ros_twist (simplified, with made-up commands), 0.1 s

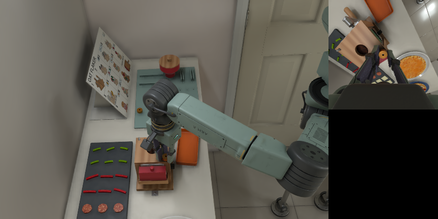R 720 16 910, 0 0 -100, -66 75 0, 20. Camera 781 599 1728, -8 -68 -73, -98 17 -5

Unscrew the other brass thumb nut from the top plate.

twist: {linear: {x: 0.004, y: 0.008, z: 0.001}, angular: {x: 0.02, y: -0.01, z: 2.23}}
gripper: {position: 0.000}
